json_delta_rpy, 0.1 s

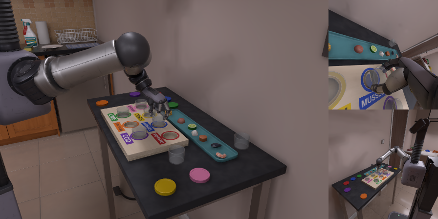R 456 -215 926, 0 0 -100, 37 -93 0, 44, tips 12 10 105, 20 66 105, 5 66 105, -8 36 47. Base. Camera -124 -900 1336, 61 69 -40, 74 -67 -2

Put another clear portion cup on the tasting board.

{"arm": {"position": {"x": -0.4, "y": 0.4, "z": -2.4}, "grip": 0.36}}
